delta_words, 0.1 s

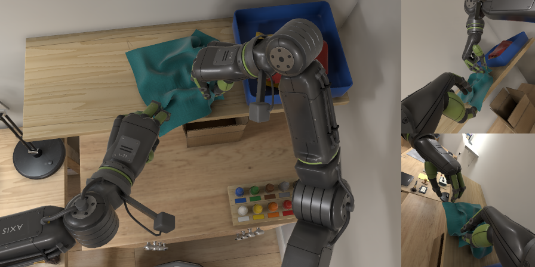R 26 624 299, -4 100 2, -95 -5 30, 0, tips 14 38 125, 25 48 125, 7 52 126, -10 43 56, -22 42 51. L -74 632 221, 18 85 50, -27 53 -80, 36, tips 15 -21 124, 24 -73 126, 6 -72 125, -10 -40 66, -21 -39 60. Base. Camera 1044, 1 95 32, 100 -1 0

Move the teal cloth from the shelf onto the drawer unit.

R right 0t502514496i498495498m499495497r500500500l500500500 L left 2 near 9 tipaway 6 ccw 1 tipright 2t500501500i500500500m500500500r500500499l500500500 B500500500
